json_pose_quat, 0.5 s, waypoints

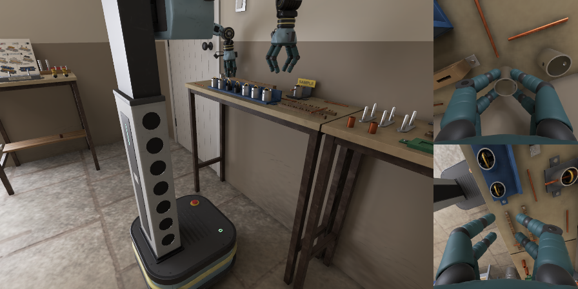R 385 -173 961, 0 1 -100, 94 -33 -1, 32, tips 19 -24 131, 19 24 131, -19 24 131, -19 -24 131. L 554 348 870, 8 -3 -100, 40 92 0, 14, tips 19 15 131, 19 -16 131, -19 -18 131, -19 17 131. Base. Camera -314 -755 1063, 51 74 -43, 82 -57 -1
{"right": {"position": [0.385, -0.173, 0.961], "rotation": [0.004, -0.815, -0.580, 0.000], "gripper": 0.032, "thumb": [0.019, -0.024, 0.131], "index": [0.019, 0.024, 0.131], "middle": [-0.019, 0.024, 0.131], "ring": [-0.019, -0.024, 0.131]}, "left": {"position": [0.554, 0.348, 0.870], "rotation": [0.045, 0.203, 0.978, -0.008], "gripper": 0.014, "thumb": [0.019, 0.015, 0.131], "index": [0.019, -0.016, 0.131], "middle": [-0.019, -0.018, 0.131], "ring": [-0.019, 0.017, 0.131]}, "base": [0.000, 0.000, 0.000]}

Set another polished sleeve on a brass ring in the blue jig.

{"right": {"position": [0.384, -0.173, 0.962], "index": [0.019, 0.023, 0.131], "middle": [-0.019, 0.024, 0.130]}, "left": {"position": [0.469, 0.245, 0.936], "rotation": [0.041, 0.433, 0.900, -0.019], "gripper": 0.000, "thumb": [0.019, 0.010, 0.129], "index": [0.019, -0.007, 0.128], "middle": [-0.019, -0.008, 0.128], "ring": [-0.019, 0.008, 0.128]}}
